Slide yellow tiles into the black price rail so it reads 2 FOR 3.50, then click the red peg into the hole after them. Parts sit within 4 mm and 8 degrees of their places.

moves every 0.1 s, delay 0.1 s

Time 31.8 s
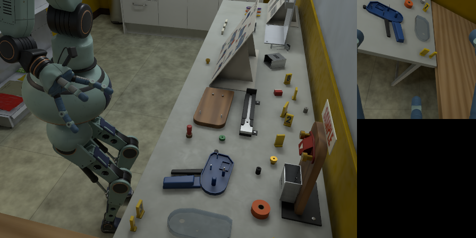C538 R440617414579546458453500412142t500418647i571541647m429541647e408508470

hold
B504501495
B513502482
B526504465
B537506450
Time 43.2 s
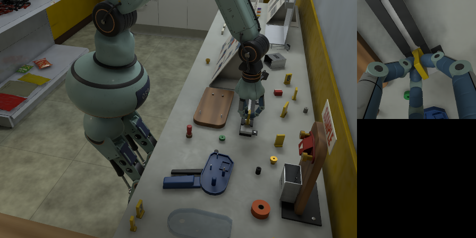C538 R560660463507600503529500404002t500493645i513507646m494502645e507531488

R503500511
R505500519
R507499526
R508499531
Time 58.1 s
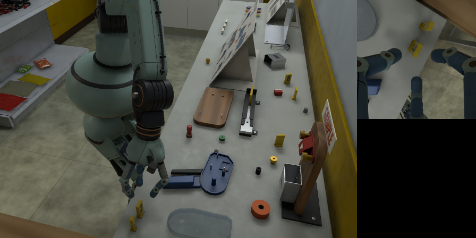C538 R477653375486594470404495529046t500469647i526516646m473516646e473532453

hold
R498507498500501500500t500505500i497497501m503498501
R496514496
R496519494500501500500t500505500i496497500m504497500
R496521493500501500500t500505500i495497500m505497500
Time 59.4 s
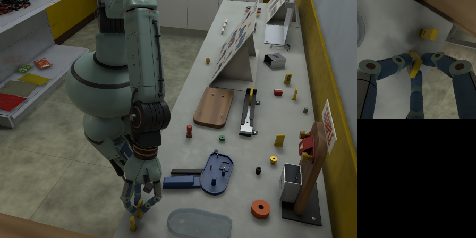C538 R474665371485594470405495531015t500485647i513507647m486508647e473540446

Rt500500499i499499499m506497499
Rm506496499
Rt500500499m506496499
Rm505496500
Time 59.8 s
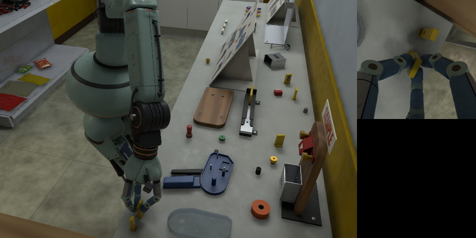C538 R474665371485594470405495531011t500485647i511507647m491506647e473540446

Rt500508496i490494495m509494494
Rt500517492i480489488m518489486
Rt500523487i475486482m523485479
Ri479487484m521485481
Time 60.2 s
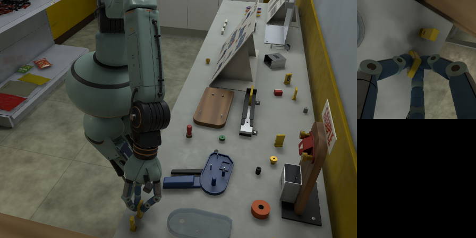C538 R474665371485594470405495531004t500485646i507505645m495505646e473540446

R500498500i478486483m521484482
R500492500
R500483500
R501471501
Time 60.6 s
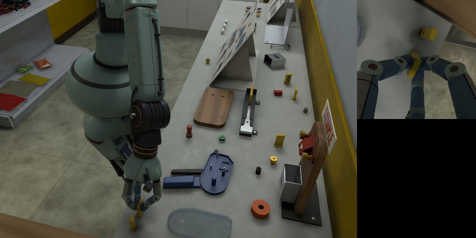C538 R474663371485594471405495531003t500486646i506505644m496505646e473540446

R503463503501497501500
R511466510502489502500
R519474518504480502500
R527485525506472503500
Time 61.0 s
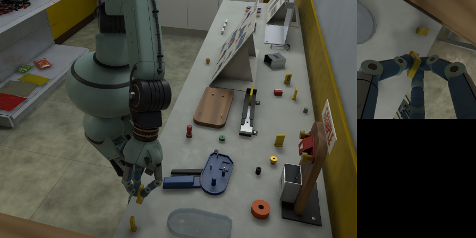C538 R476650373486595470403493524003t500486646i506505644m496505646e472531453

R531493530506467503500m520483482
R533497532505465503500
R533497531504464503500
R533497531503464503500
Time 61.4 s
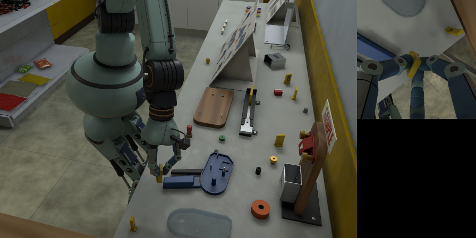C538 R489645385495596473403488477003t500486646i506504644m495504646e475525462

R533497532503464502500
R532497532503464502500
R533497531502464502500
R533498530502464502500
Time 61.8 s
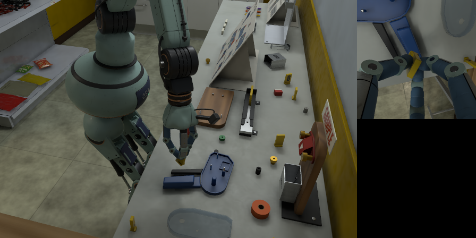C538 R504644399504597477430486430002t500486646i506504644m495504646e478520469

R532498530503465503500t501521488i479487483m519482482
R532500530504465503500
R533501531505464503500
R533501530506465503500
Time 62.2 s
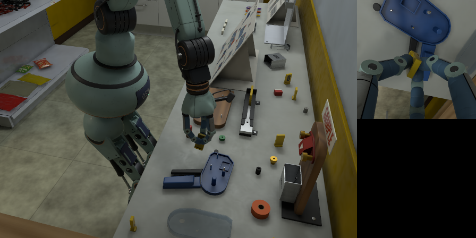C538 R518643413510598484476487404002t500486646i506504644m495504646e482519475

R533501530506465503500
R533502530508465502500
R533502529509465501500
R532503528509465500500
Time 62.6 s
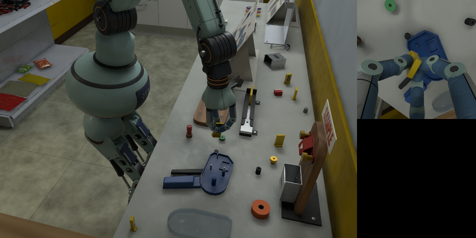C538 R532644427510600499528496404002t500486646i506504644m495504646e488521477

R532503528509465499500
R532503529509465497500t501521487m518482482
R531503529510466496500
R531503528510467495500
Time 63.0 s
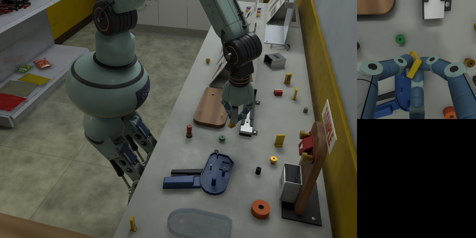C538 R546645440506598517573507432002t500486646i506504644m495504646e496527476

R530505527510469494500
R523514521508477494500
R515523513505484495500t501521488m518481483
R508524507503492497500
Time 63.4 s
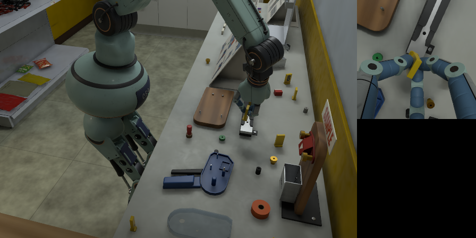C538 R558648452503595532595507471003t500486646i506505644m495504646e504535476

R503519502
R500511500500500499500
Rt501521487
Rt501521487
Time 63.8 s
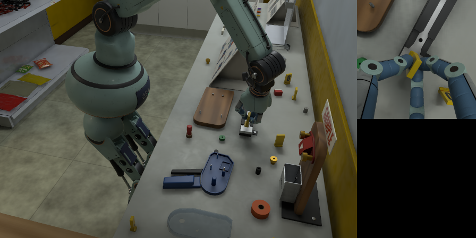C538 R560657454503594535597505478002t500486646i506505644m495504646e508541474

Rt501521487
R500500500t501521487m518481483
R501503502498499499500t501522487
R502506504496498499500t501522487
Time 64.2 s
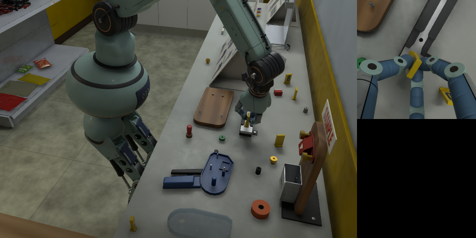C538 R560656454503594534597505478002t500486646i505505644m495504646e508541474

R502506506495499499500t501522487m517481483
R501505507496499499500t501522487
R501503508t501522487i480486483
R502502510t501522487
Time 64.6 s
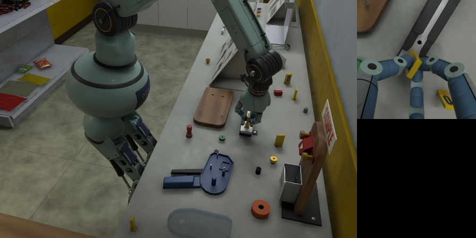C538 R561659456504596529598502480002t500486646i505505644m494504646e508539476

R503500511t501522487
R503500511t501522487m517481484
R502500508t501522487
R501501505t501522487
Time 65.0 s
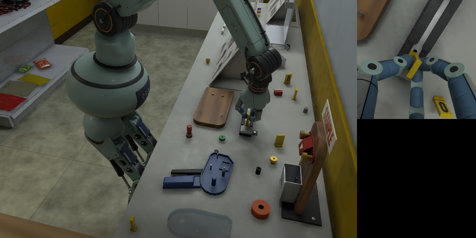C538 R562659460504596528598502480002t500486646i505505644m494504646e509539478

R501502502t501522487
R501502502t501522488
R501501506t501522488i480485483
R502500511t501522488
